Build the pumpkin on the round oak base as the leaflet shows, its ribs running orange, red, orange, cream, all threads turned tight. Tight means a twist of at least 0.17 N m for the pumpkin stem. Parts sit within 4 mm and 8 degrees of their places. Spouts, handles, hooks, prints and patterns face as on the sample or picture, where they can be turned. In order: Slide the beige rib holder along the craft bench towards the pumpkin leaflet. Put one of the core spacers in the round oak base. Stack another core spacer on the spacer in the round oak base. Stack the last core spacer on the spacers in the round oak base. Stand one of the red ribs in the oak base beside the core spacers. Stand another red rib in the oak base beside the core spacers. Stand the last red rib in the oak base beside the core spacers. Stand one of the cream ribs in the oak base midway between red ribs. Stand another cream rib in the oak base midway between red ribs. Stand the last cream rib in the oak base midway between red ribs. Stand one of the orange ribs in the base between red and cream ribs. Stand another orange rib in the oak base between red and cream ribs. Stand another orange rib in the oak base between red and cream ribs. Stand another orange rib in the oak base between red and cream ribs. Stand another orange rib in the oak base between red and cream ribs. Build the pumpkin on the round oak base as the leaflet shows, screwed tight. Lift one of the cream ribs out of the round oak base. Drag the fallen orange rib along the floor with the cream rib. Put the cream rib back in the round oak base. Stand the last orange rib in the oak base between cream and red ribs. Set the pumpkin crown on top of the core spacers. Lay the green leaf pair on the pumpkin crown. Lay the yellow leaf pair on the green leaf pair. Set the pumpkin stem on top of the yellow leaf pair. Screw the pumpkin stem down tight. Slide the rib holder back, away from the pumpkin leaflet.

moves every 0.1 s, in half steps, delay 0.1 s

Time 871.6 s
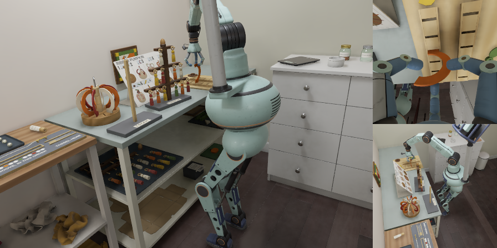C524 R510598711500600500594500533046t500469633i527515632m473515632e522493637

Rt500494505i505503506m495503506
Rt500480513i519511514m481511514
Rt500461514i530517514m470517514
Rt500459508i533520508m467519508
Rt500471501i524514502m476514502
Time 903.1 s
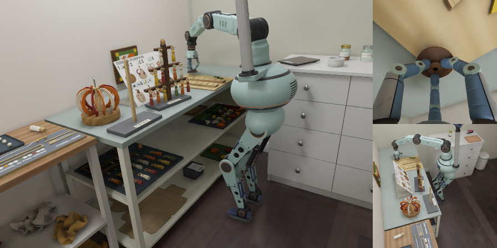C524 R505618776498600508403496524024t500482646i518510646m481511646e540529695

R502484500
R504466497t500511495i484493493
R513442493
R524424485
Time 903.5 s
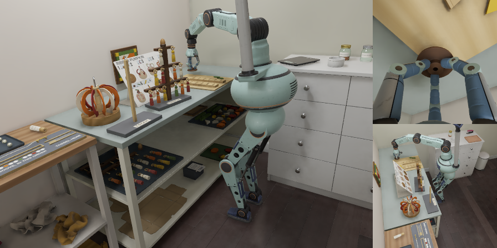C524 R505613775498600509403496524024t500482646i518510646m481511646e540526695

R534412477
R545412471498500498500
R551412468
R554416465
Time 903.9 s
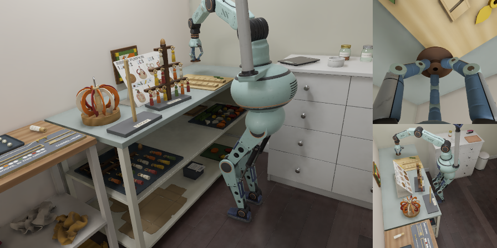C524 R514595770498600508403496524024t500482646i518511646m481510646e544505690

R556418463
R558418462498500498500
R558420462496500499500
R558422462
